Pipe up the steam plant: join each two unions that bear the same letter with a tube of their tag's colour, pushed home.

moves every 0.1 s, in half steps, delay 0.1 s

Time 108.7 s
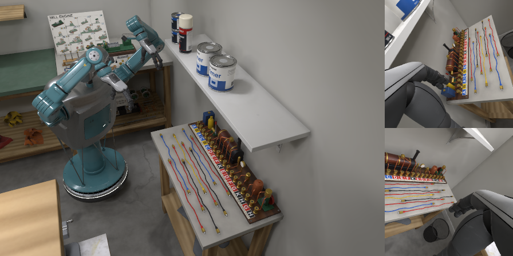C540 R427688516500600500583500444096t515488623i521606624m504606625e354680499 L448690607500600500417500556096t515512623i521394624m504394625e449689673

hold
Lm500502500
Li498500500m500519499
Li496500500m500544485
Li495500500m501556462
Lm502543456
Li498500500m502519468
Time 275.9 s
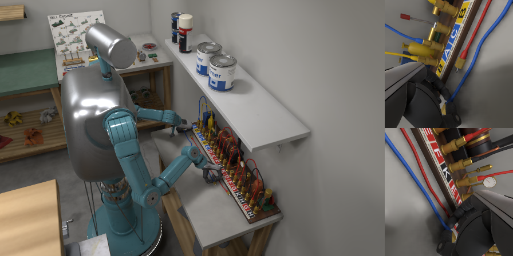C540 R535780479516591461593500537000t518536606i519556608m506544571e459744432 L496780575487591540405500468000t518464605i519444607m507456571e412744578

R499466499505500489500t500502499i500497499m500500497 L497466500505500489500m500500497
R499460499507500484500m500500497 L497460497507500484500t500498499m500500497
R496458499508500480500m500500497 L497458497508500480500t500497499i500503499m500500497
R496458499508500477500m500500497 L497458500509500479500
R496462499508500477500 L497462500509500479500
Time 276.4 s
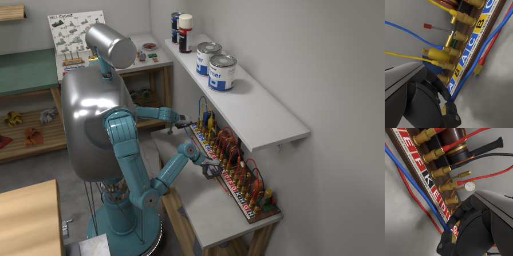C540 R535770479528590466592485537000t518535606i519556608m506544567e456744428 L496770575499589545406515469000t518464606i519444608m507456566e409744580

R499468499508500480500 L499470499508500480500
R499484499505500489500e483502495 L499484499507500487500
hold
L500500500
hold
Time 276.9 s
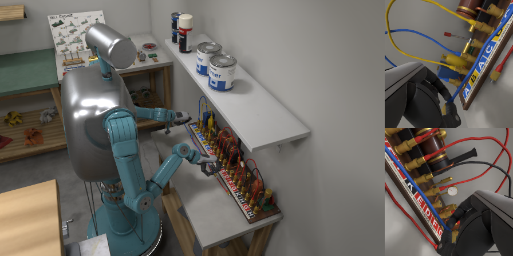C540 R535765479539587470589473536000t518535606i519556608m506544565e453744426 L496765575510586550409528470000t518464606i518444608m507456565e407744581

hold
R501498501494508503500 L500500500506492497500
R503496503487518505500t500503499i500497498m500501500 L500500500513484495500i501504498m500499500
R502494504482528505500t501504499i501496498m500501499 L501498499520476491500t501496498m500499499
R500490506477538503500 L503496497526468484500
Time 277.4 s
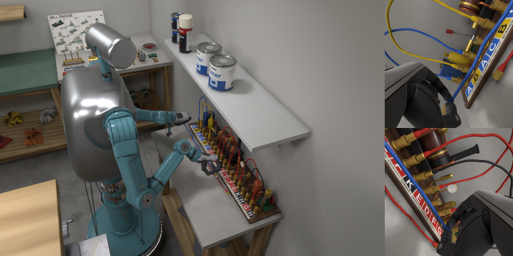C540 R535764479532585459594478527000t518535606i519556608m506544565e455745434 L496764575507582557413534463000t518464606i519444608m507456565e409745576

R496484504477544492500t500504498e534500568 L504494498532464475500
R493478502480546481500e531496554 L504494501532464467500i501505497m500500499
R490474499486542465500t500504498i500495497m500500499e511500541 L504494504527470457500t501495498
R486470500494534453500t501505498e491504530 L504494507523478450500t501494497i501506496
R483468498504524446500t501506497i501494496e475506512 L504492507515486446500t500493497i501507496
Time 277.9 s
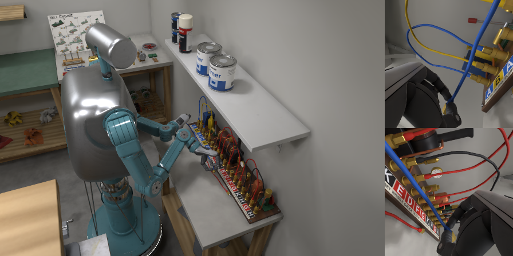C540 R533757479530572437591458495000t518535606i519556608m506545564e459746448 L497762576511561578444569454000t518465606i519444608m507456564e415745567

R482470496513518443500t501507497i502493496 L506492506508492445500t500492496i501508496m500499499
R483474495520510441500t501508496i502492496 L507494504501500443500t500493497i501507497
R484476496524504443500t501509495m500500499 L509496505496506444500t501496498i501504498e502498510
R486476498530498445500t501509496i501492495 L509496503489510445500e500500511
R486480498534496450500t501506497i500494496 L511494500483512445500e499500507
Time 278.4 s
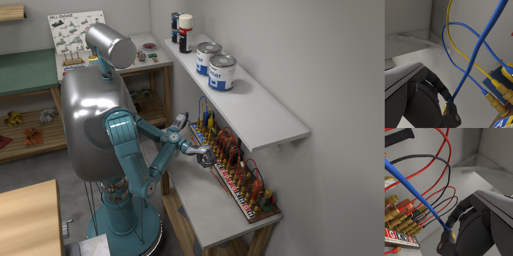C540 R529750478559560447557422476000t518536606i520556608m506545563e453747445 L500760578540549578485587453000t518465606i519444608m507455563e416745567

R490484496540492452500t500504499i499496498 L514496494479514447500t500496498m500501501e497500503
R493488499544490456500 L517496491476516447500e499500501
R496492502547488462500m500500501 L519496485470516450500e500500497
R499496501550488465500t501504498i501496497 L522498482466516451500e503500494
R501500501553488470500 L525498477462516453500e505500491
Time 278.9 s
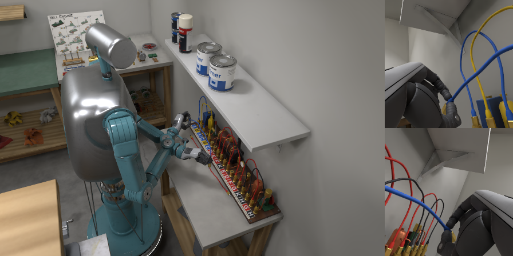C540 R528746479584548476530421446000t517536606i518556609m506545563e450746438 L506758574571539559516572433000t518465606i519444608m507456564e416745567

R504504504556488476500 L528498474459516456500
R510508507559488484500 L533500468458514460500
R512512508561486491500 L537502466455510466500
R514518508561488500500e497498486 L544504465454506473500e536488479
R517520508561490505500 L547506465456502480500e551482487
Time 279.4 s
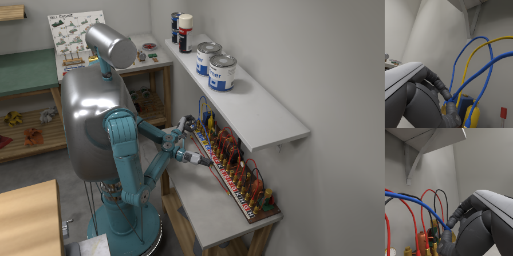C540 R531749482591541510529456415000t518536606i519556608m506545563e448746434 L516758565588530537527533409000t518465606i519444608m507456564e421744561

R517518508557492510500 L552510472457498490500e561476488
R513516507550492514500 L553512482462494497500t501495498i501505497e563470486
R509510503540494516500 L549512492472492504500t501494497i501506496m500499499e559468487
R504506501529496513500 L538512500480490509500t501493497i501507496e551472490
R501502501514496508500 L521508504t501492496i501508495e530484495
